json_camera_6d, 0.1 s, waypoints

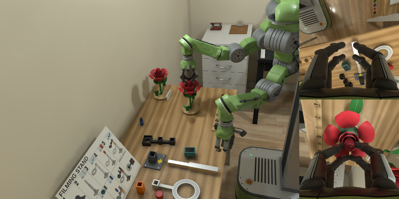R 248 -121 1653, 14 82 56, -99 6 15, 19, tips 17 -17 146, 18 18 146, -18 5 142, -18 -5 142. L 353 228 1234, 14 81 57, -57 53 -63, 18, tips 18 17 147, 18 -17 146, -18 -17 147, -18 17 147. Base. Camera 1094, -14 -81 -56
{"right": {"position": [0.248, -0.121, 1.653], "rotation": [-0.092, 0.574, -0.814, -0.986, 0.060, 0.154], "gripper": 0.019, "thumb": [0.017, -0.017, 0.146], "index": [0.018, 0.018, 0.146], "middle": [-0.018, 0.005, 0.142], "ring": [-0.018, -0.005, 0.142]}, "left": {"position": [0.353, 0.228, 1.234], "rotation": [0.813, 0.233, -0.534, -0.566, 0.534, -0.628], "gripper": 0.018, "thumb": [0.018, 0.017, 0.147], "index": [0.018, -0.017, 0.146], "middle": [-0.018, -0.017, 0.147], "ring": [-0.018, 0.017, 0.147]}, "base": [0.000, 0.000, 0.000]}

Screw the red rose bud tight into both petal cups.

{"right": {"position": [0.252, -0.121, 1.653], "rotation": [-0.287, 0.576, -0.765, -0.948, -0.056, 0.313], "gripper": 0.004, "thumb": [0.019, 0.004, 0.136], "index": [0.018, -0.013, 0.130], "middle": [-0.018, -0.011, 0.133], "ring": [-0.018, 0.011, 0.133]}, "left": {"position": [0.353, 0.228, 1.234], "rotation": [0.807, 0.241, -0.539, -0.574, 0.535, -0.620], "gripper": 0.018, "thumb": [0.018, 0.017, 0.147], "index": [0.018, -0.017, 0.146], "middle": [-0.018, -0.017, 0.147], "ring": [-0.018, 0.017, 0.147]}, "base": [0.000, 0.000, 0.000]}
